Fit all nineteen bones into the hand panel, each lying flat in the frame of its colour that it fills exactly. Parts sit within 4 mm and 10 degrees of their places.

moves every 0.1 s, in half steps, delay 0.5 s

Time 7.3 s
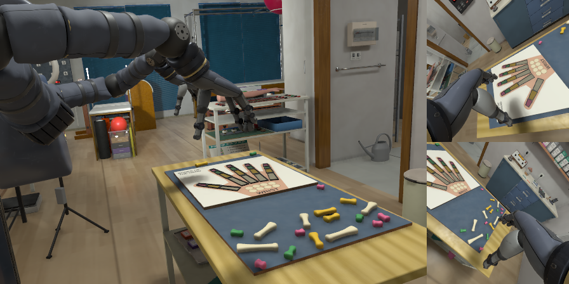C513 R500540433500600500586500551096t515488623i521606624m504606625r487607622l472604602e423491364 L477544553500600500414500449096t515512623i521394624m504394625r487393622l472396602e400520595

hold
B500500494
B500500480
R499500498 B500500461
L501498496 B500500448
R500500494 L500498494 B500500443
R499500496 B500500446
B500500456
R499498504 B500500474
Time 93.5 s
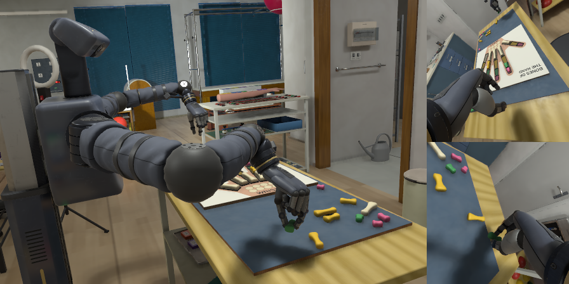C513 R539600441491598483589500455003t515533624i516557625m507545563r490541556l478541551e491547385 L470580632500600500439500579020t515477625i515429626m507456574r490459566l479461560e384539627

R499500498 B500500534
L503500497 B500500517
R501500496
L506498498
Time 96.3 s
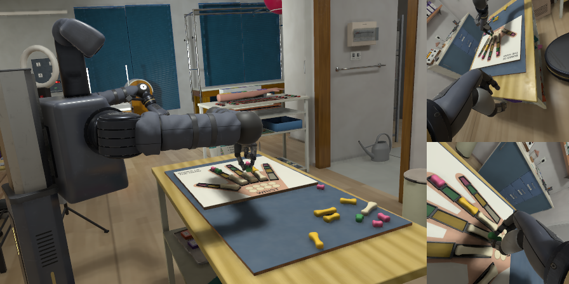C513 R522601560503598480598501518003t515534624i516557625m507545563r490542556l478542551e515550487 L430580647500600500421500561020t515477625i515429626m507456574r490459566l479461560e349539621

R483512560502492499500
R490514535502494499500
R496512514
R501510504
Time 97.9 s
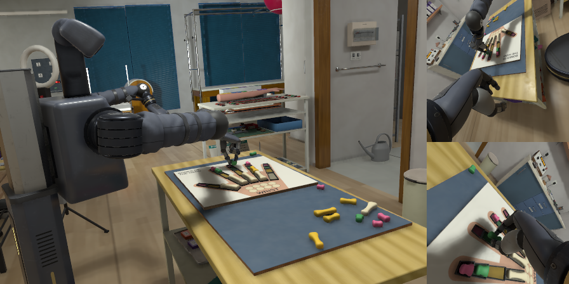C513 R512607593506598483595500532002t516535624i516558626m507545562r490543556l478542551e496553513 L430580647500600500421500561020t515477625i515429626m507456574r490459566l479461560e349539621

hold
R500500500
hold
hold
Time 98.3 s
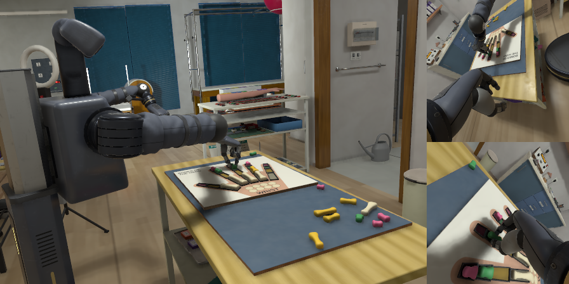C513 R512610593506598482595500531002t516535624i516558626m507545562r490543556l478542551e495555514 L430580647500600500421500561020t515477625i515429626m507456574r490459566l479461560e349539621

Rt501505499i501494498
R499498498t500501500i500499500
Rt500499500i500502500
R500496500t500498500i500503500
R500492500t500496500i500504500
R500486500t500492500i499509499m500500502r500499502l500499501
R500476500t500491500i499510499m500497504r500497503l501497503
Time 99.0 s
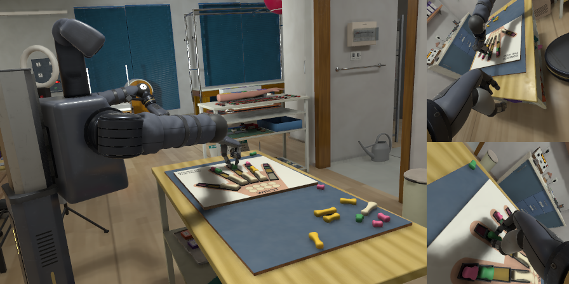C513 R512610593506598483595500531003t516534624i516558626m507545562r490543556l478542551e495555514 L430580647500600500421500561020t515477625i515429626m507456574r490459566l479461560e349539621

R501470498m500500505r500498506l500499504
R509472489500498500500m500500506r500499504l500499503
R520478475502494501500i500501500m499500506r500500503l500501504e535482470
R538484455502488501500m499500506r500500502l501499504
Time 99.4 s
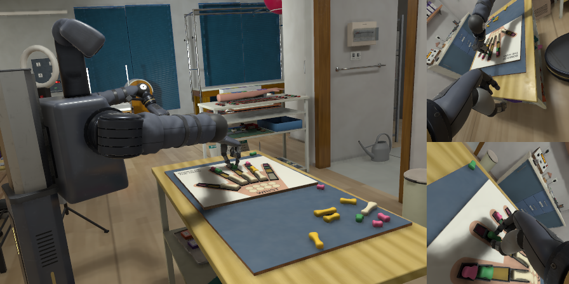C513 R512609593506598483595500531008t515531624i516562626m507545562r490543556l478542551e495554514 L430580647500600500421500561020t515477625i515429626m507456574r490459566l479461560e349539621

R559488432502484501500m500500504r500500502l501499504
R572492415505478503500r500500502
R580496405505476503500m500500501r500500502e575496375
R582498400503476503500r500500502e561496371
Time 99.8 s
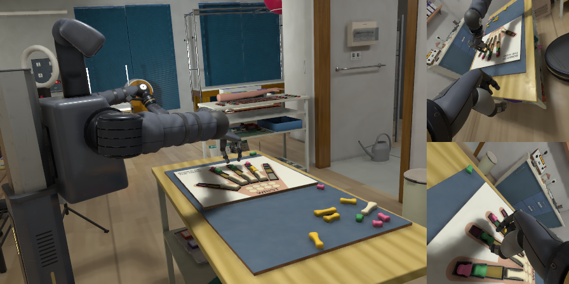C513 R514603592506598483595500532020t515523624i515571625m507544569r490540561l478540555e499550510 L430580647500600500421500561020t515477625i515429626m507456574r490459566l479461560e349539621

R583498401503476503500e546500369
R583500401506474505500e533502369
R585502401504474505500e521498377
R585500401503476503500e509496380
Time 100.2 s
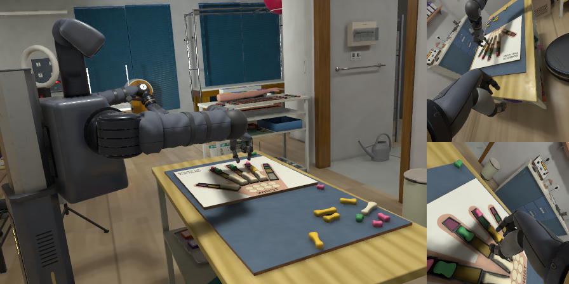C513 R527601576507599487589499545020t515523624i515571625m507544574r490540564l479539559e515550487 L430580647500600500421500561020t515477625i515429626m507456574r490459566l479461560e349539621

R583498401503476503500
R583500401504476505500
R585500403504476505500
R585500401503476503500
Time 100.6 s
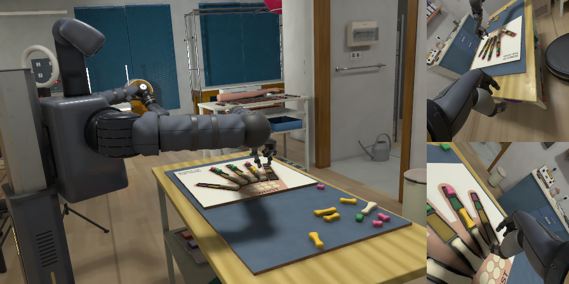C513 R545601554507599492579500562020t515523624i515571625m506544574r490540566l479539559e523549458 L430580647500600500421500561020t515477625i515429626m507456574r490459566l479461560e349539621

R585502401503474503500e487498443
R585504403503474503500
R584504405503476503500
R574514413501478504500
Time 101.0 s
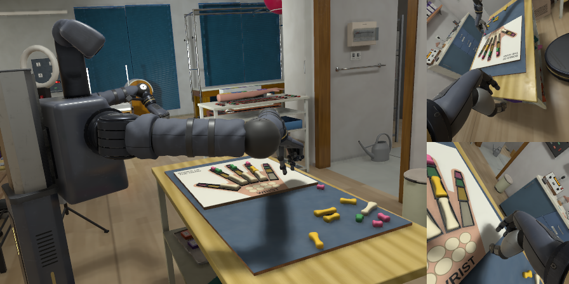C513 R563601532505600496566500575020t515523624i515571625m506544574r490540566l479539559e521550437 L430580647500600500421500561020t515477625i515429626m507456574r490459566l479461560e349539621

R563522426501480504500
R543530449501484502500
R526532469500490500500
R512522486
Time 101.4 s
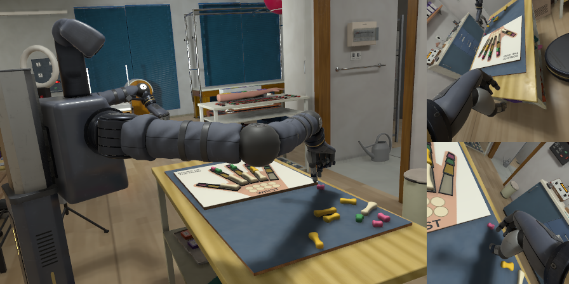C513 R581601510502600499551500586020t515523624i515571625m506544574r490540566l479539559e519551428 L430580647500600500421500561020t515477625i515429626m507456574r490459566l479461560e349539621

R503512495
hold
hold
R500500500
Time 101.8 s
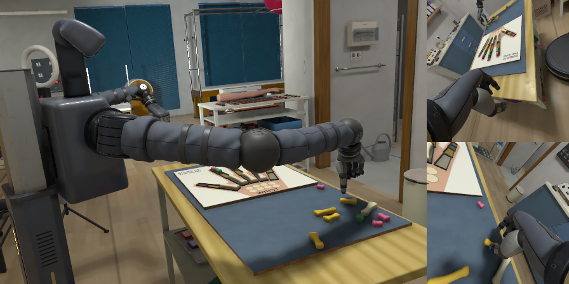C513 R593606496500600501539499592020t515523624i515571625m506544574r490540566l479539559e519555431 L430580647500600500421500561020t515477625i515429626m507456574r490459566l479461560e349539621

hold
hold
R500514500t500504500i500497500
R502526499t500505500i500496500
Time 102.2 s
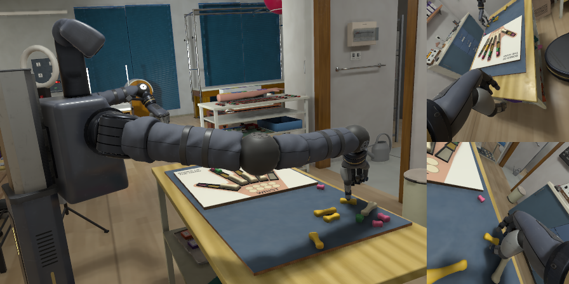C513 R594609494500600500539500592020t515523624i515571625m506544574r490540566l479539559e519555432 L430580647500600500421500561020t515477625i515429626m507456574r490459566l479461560e349539621

R500524500i500496500
R500514500t500504500i500496500
R499506498500500500500t500504500i500496500
Ri500496500
Rt500504500i500495500
Ri500495500
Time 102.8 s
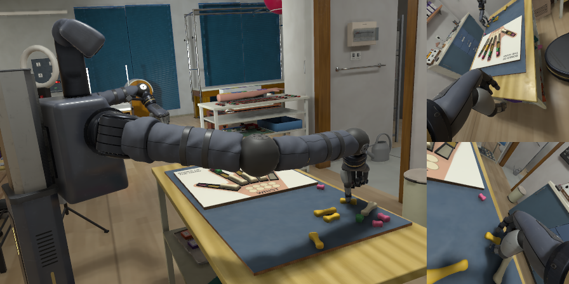C513 R594613494500600500539500592015t515526624i516569625m506544574r490540566l479539559e519557432 L430580647500600500421500561020t515477625i515429626m507456574r490459566l479461560e349539621

Rt499504500i500495500
R500498500t499504500i500495500
R500486500t500501499i500498499
R499472502t501505498i501494498m500500499r500500499l500500499
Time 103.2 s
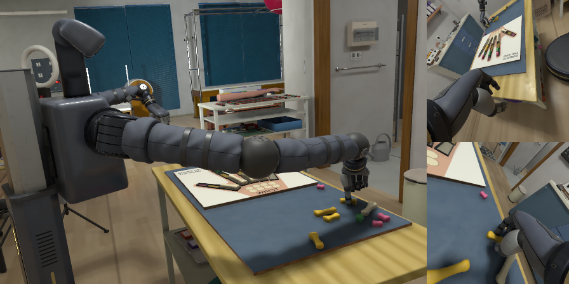C513 R594614494500600500539500592008t516530624i516564625m506544574r490540566l479539559e519557433 L430580647500600500421500561020t515477625i515429626m507456574r490459566l479461560e349539621

R493458511500504500500t502509497i502490497m500500497r500500497l501500497e504476493
R485452526500510500500t501511497i501490497e503468489
R471458549500520500500t501511497i501490497m500500497r500500497e500474487
R457470572500530500500t501512497m500500497r500500497l501500497
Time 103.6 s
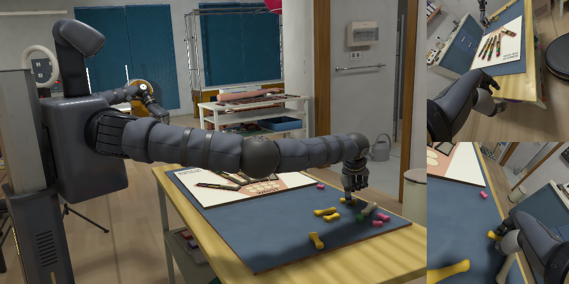C513 R594613494500600500539500592004t515533625i515560626m506544574r490540566l479539559e519557432 L430580647500600500421500561020t515477625i515429626m507456574r490459566l479461560e349539621

R447480592500536500500m500500497
R440488604501540502500m500500497r500500497
R437496607501544502500i502489496m500500497r500501497l500500498
R439498607500544500500
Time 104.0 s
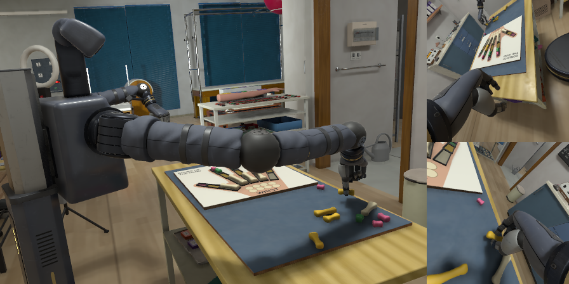C513 R592604498500600500544500590003t515533624i516559625m506544571r490540563l479539557e519551430 L430580647500600500421500561020t515477625i515429626m507456574r490459566l479461560e349539621

R439500607500544500500m500500497r500501498l500501498e510492581
R439500607502544499500e508490594
R437498607502544499500m500500497r500501499
R439498607500544500500
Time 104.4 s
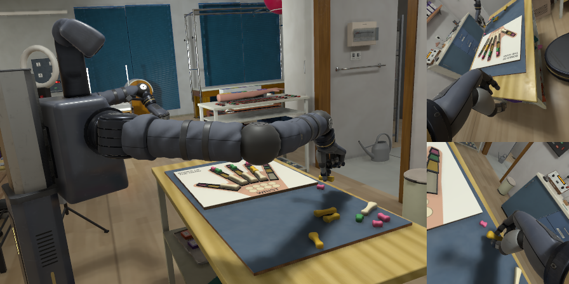C513 R580601519500600500567500574003t515534624i516559626m506544568r490540560l479539554e521549436 L430580647500600500421500561020t515477625i515429626m507456574r490459566l479461560e349539621

R439498607500544500500m500501498r499501499l500501499
R437504603500544500500
R443506595500540500500e456500629
R452510582500534500500r500502499l500501499e450500609
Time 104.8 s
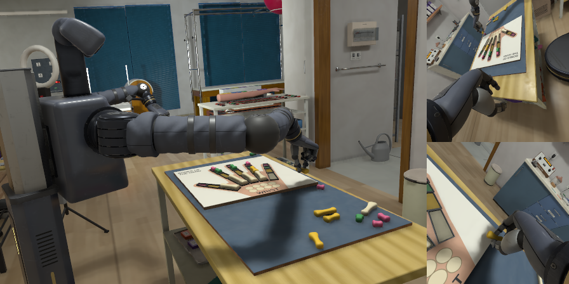C513 R567601543500600500587500549003t515534624i516559625m506544565r490541557l479540552e523548456 L430580647500600500421500561020t515477625i515429626m507456574r490459566l479461560e349540621

R465512557500524500500e458504580
R478516532500514500500
R492512515
R499510504
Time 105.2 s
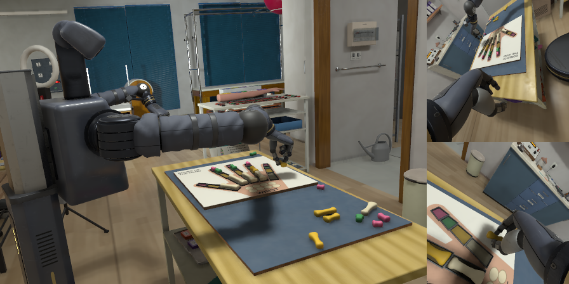C513 R553601567500600500598500518003t515534624i516559625m506545563r490542556l479541551e516548485 L430580647500600500421500561020t515477625i515429626m507456574r490459566l479461560e349539621

hold
hold
hold
hold
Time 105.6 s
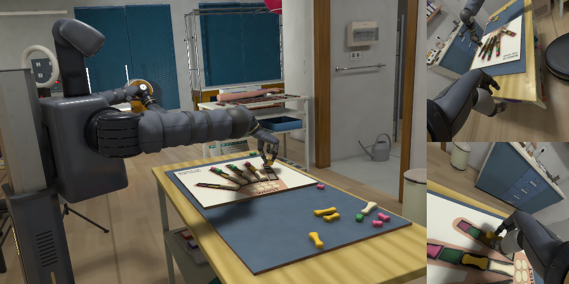C513 R547604578500600500600500502003t515534624i516559625m506545563r490543556l478542550e510549497 L430580647500600500421500561020t515477625i515429626m507456574r490459566l479461560e349539621

hold
R499510498500502500500
R499520496500504500500
R499522498500504500500
R500518500
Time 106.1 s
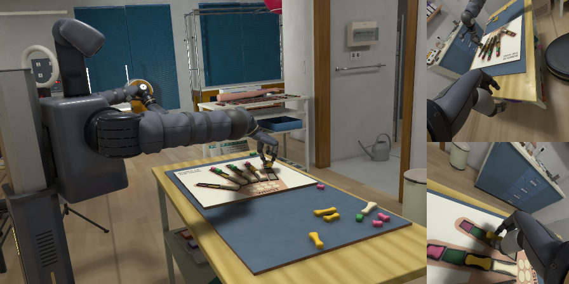C513 R547605578500600500600500502003t515534624i516559625m506545563r490543556l478542550e510550497 L430580647500600500421500561020t515477625i515429626m507456574r490459566l479461560e349539621

R500512500
R499508498
hold
hold
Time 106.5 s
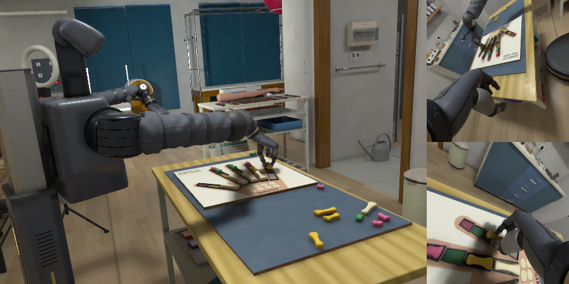C513 R547608577500600500600500500003t515534624i516559625m506545563r490543556l478542550e509552498 L430580647500600500421500561020t515477625i515429626m507456574r490459566l479461560e349539621

hold
hold
hold
Rt501506498i501495498
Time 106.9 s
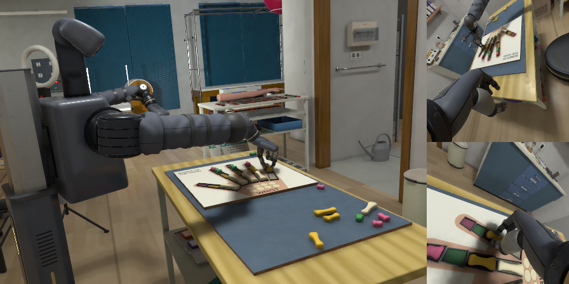C513 R547610577500600500600500499003t515534624i516559625m506545563r490543556l478542550e509553498 L430580647500600500421500561020t515477625i515429626m507456574r490459566l479461560e349539621

R500500500t500499500i500499500
R502498499t500498500i500501500
R500496500t500498500i500503500
R500492500t500497500i499504500
R500486500t500493500i499508500m500500502r500499502l500499501
R500476500t500492500i499509500m500497504r500496504l501498505
R501470498m500500505r500499505l500499504
R505472488502504499500i500503500m500498508r500499503l501498504
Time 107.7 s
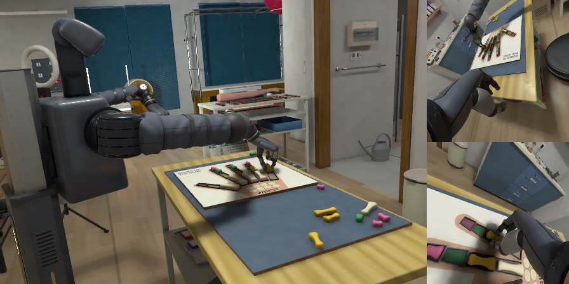C513 R547610577500600500600500499006t515532624i516560625m506545563r490543556l478542550e509553498 L430580647500600500421500561020t515477625i515429626m507456574r490459566l479461560e349539621

R511478474504512499500m500500506r500501504l500499504
R524484449504522501500m500500505l501499504e524486461
R533488425506532500500m500500502r500501503l500501503
R540492406508540500500m500500502r500500502l501500502
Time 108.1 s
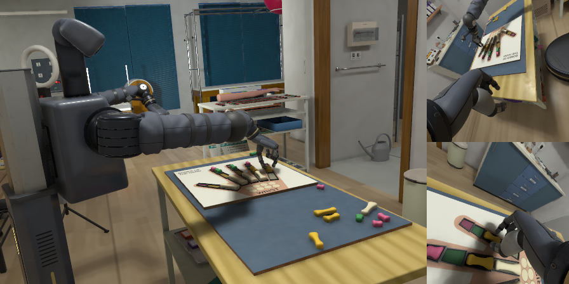C513 R547606577500600500600500499017t515525624i515569625m506543565r490541559l478540553e510550497 L430580647500600500421500561020t515477625i515429626m507456574r490459566l479461560e349539621

R545496394508544498500l500500501
R546500390508546498500r500499501
R546500392510548497500r500499501e522504428
R546500392509548495500e518498428
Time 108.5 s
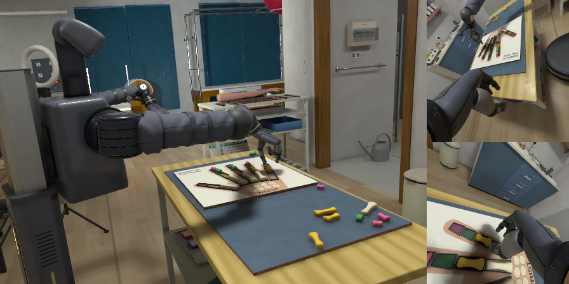C513 R551602569501600503599500487019t515523624i515571625m506543572r490541563l479539558e515548489 L430580647500600500421500561020t515477625i515429626m507456574r490459566l479461560e349539621

R546500390506548494500e514502435
R546500392505548494500e508504439
R546500392506546494500e507504439
R544500392506546494500e504500438
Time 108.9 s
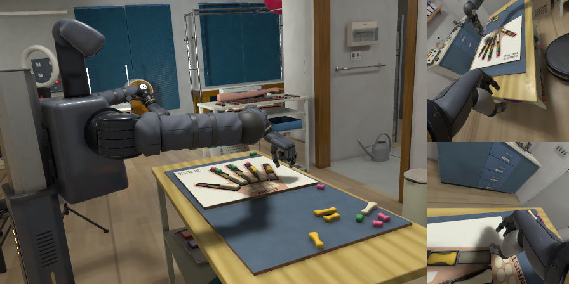C513 R560601546505599509589500454019t515523624i515571625m507543574r490541565l478539559e521550472 L430580647500600500421500561020t515477625i515429626m507456574r490459566l479461560e349539621

R544502392504546493500
R545500394503548491500
R545500394503548491500
R547500394503546491500
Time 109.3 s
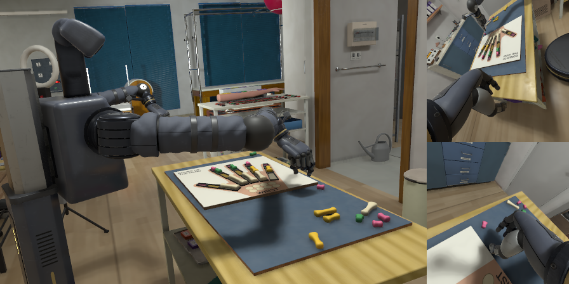C513 R570601522513598512567500425019t515523624i515571625m507543574r490540566l478539559e523550457 L430580647500600500421500561020t515477625i515429626m507456574r490459566l479461560e349539621

R547500394501546491500e497498470
R545504394501548491500e497494476
R544508397499546490500
R540514406499542490500
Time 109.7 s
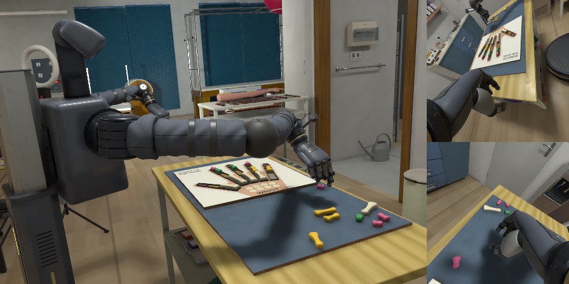C513 R580601498524597509536500407019t515523624i515571625m507543574r490540566l478539559e522551445 L430580647500600500421500561020t515477625i515429626m507456574r490459566l479461560e349539621

R536520420500536492500
R525528444499524496500
R513532469499514496500
R506524486499508498500
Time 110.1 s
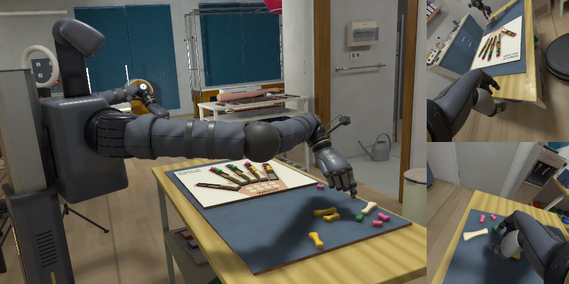C513 R590601473532595500500500400019t515523624i515571625m507543574r490540566l478539559e522551440 L430580647500600500421500561020t515477625i515429626m507456574r490459566l479461560e349539621

R503512495
R500506500
hold
hold
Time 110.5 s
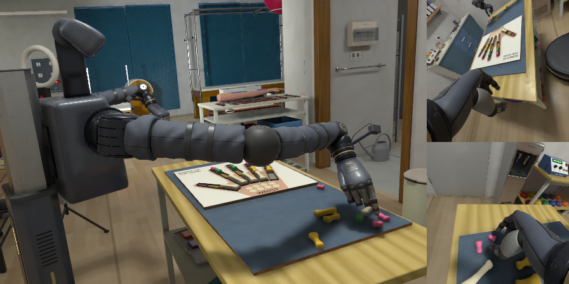C513 R597607458536593492477500403019t515523624i515571625m507543574r490540566l478539559e521554441 L430580647500600500421500561020t515477625i515429626m507456574r490459566l479461560e349539621

hold
hold
R498512501500498500500t500505500i500495500
R498522499
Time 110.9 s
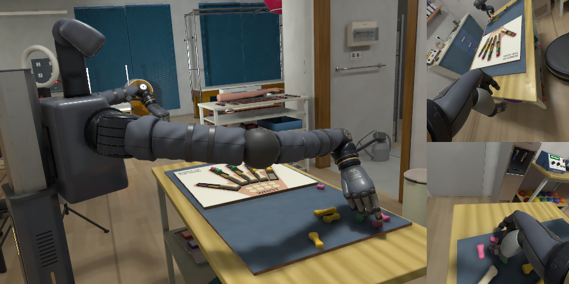C513 R598609456536593491474500403019t515523624i515571625m507543574r490540566l478539559e521555442 L430580647500600500421500561020t515477625i515429626m507456574r490459566l479461560e349539621

R498522499t500505500i500495500
R500514500t500504500i500495500
R500506500t500504500i500495500
Rt500504500i500495500
Rt500504500i501494500
